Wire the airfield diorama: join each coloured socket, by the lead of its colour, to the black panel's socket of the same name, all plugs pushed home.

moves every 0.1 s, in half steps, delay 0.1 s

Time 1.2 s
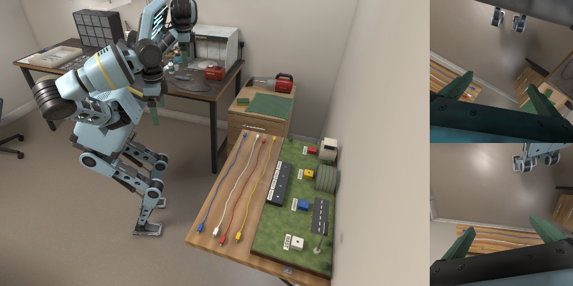C539 R448622454500600500501500600110e380592429 L465613549501600501501499600110e457590619

hold
B501499499
B504495495
B508490490
B512484485
B516479481
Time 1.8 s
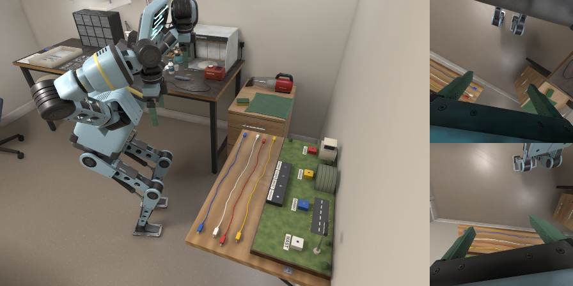C539 R448622451500600500502500600110e379592426 L466612546501600500502500600110e460590616

B519475478
B522471474
B524468471
B526465468
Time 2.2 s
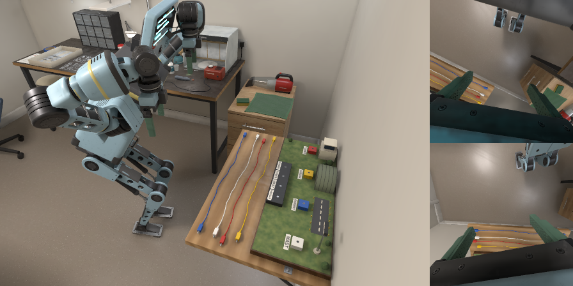C539 R449622436500600500509500600110e379592416 L473613529501600500509500600110e471590599

B527463466
B528462465
B528462465
B528463466
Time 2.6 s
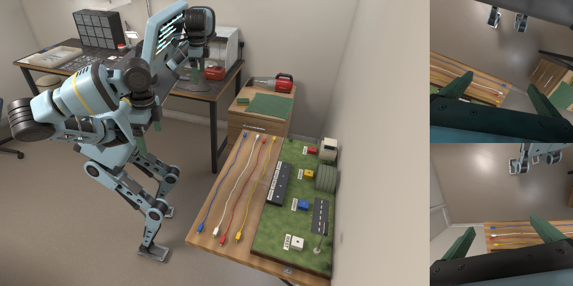C539 R448622413500600500519500598110e376592400 L481613503501600500519499598110e486590573

B527464467
B526465468
B524468470
B522471474
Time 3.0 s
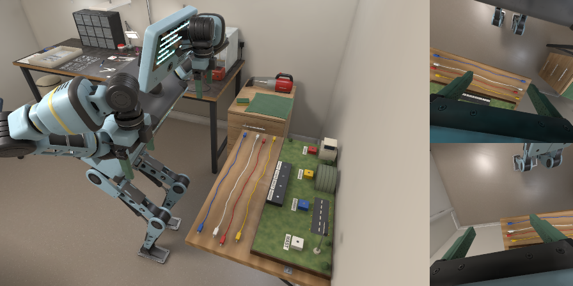C539 R445622390500600500529500596110e372592384 L487613476501600500529499596110e499590546

B519475478
B515480481
B512485485
B508490490
